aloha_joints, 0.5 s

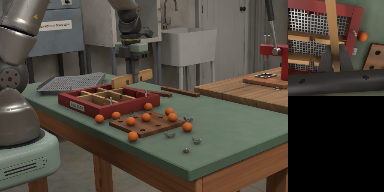R joints 5 23 21 109 -11 49 9, 502 102 102, 1 0 -100, 22 -97 0, 11. Torso joints 505. Base. Camera -275 -988 369, 58 78 -24, 79 -61 -5
[0.085, 0.401, 0.371, 1.911, -0.193, 0.858, 0.158, 0.10, 0.505, 0.000, 0.000, 0.000]

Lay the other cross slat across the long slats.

[-0.081, 0.403, 0.332, 2.035, -0.191, 0.729, 0.532, 0.00, 0.505, 0.000, 0.000, 0.000]
